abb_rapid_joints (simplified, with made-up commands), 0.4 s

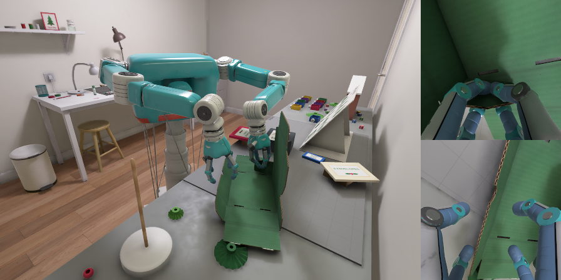R joints 91 15 -78 43 -83 74 -162, 599 -15 90, 6 19 -98, 89 43 14, 70, tips 0 -42 123, 42 0 123, 0 42 123, -42 0 123. L joints 78 42 -78 87 -110 79 -34, 552 183 40, 22 10 -97, -12 -98 -13, 1, tips 0 7 122, 7 0 122, 0 -7 122, -7 0 123. Torso joints 384. Base. Camera 1085 -282 464, -82 38 -43, 42 91 2
T_ROB_R: MoveAbsJ [90.8,15.4,-77.9,42.9,-82.6,74.5,-162.4], v10, fine, tool0;
T_ROB_R: g_MoveTo 70.0;
T_ROB_R: Set_thumb [0.0,-41.6,123.2];
T_ROB_R: Set_index [42.3,0.0,122.8];
T_ROB_R: Set_middle [0.0,41.8,123.0];
T_ROB_R: Set_ring [-41.8,0.0,123.1];
T_ROB_L: MoveAbsJ [77.9,41.7,-77.6,86.6,-109.8,79.4,-34.5], v10, fine, tool0;
T_ROB_L: g_MoveTo 0.7;
T_ROB_L: Set_thumb [0.0,6.7,122.3];
T_ROB_L: Set_index [7.3,0.0,122.1];
T_ROB_L: Set_middle [0.0,-7.5,122.0];
T_ROB_L: Set_ring [-6.9,0.0,123.1];
Set_torso [384.3];
Set_base [0.0,0.0,0.0];

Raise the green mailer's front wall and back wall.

T_ROB_R: MoveAbsJ [84.6,24.5,-75.7,63.7,-83.3,63.0,-139.4], v300, fine, tool0;
T_ROB_R: g_MoveTo 70.4;
T_ROB_R: Set_thumb [0.0,-41.7,123.2];
T_ROB_R: Set_index [42.0,0.0,122.8];
T_ROB_R: Set_middle [0.0,41.5,123.0];
T_ROB_R: Set_ring [-41.9,0.0,123.0];
T_ROB_L: MoveAbsJ [77.2,41.7,-77.6,86.2,-109.6,78.6,-34.8], v10, fine, tool0;
T_ROB_L: g_MoveTo 0.0;
T_ROB_L: Set_thumb [0.0,-22.4,97.2];
T_ROB_L: Set_index [-31.7,0.0,78.1];
T_ROB_L: Set_middle [0.0,31.2,79.4];
T_ROB_L: Set_ring [32.1,0.0,80.0];
